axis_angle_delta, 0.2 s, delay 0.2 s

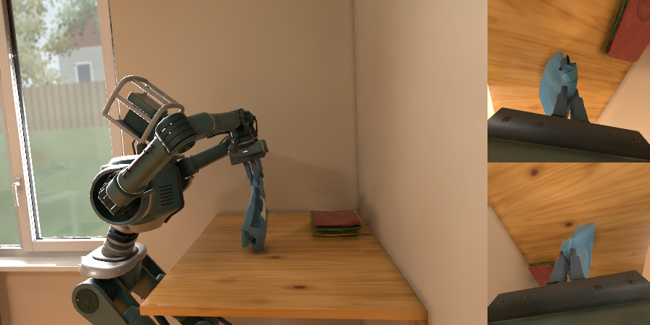R 429 -45 261, 21 9 -97, -98 2 -21, 7. L 426 95 259, 22 -8 -97, 98 3 22, 8. Base. Camera 579 -1209 451, -16 98 -11, 99 15 -6

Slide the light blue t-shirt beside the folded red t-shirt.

right position: 2.9 -0.2 0.0; rotation: -0.11 -0.92 -0.39 3.9; gripper: 0.6
left position: 3.3 -0.2 0.0; rotation: -0.07 -0.96 -0.26 3.5; gripper: 0.5
base: 0.0 0.0 0.0
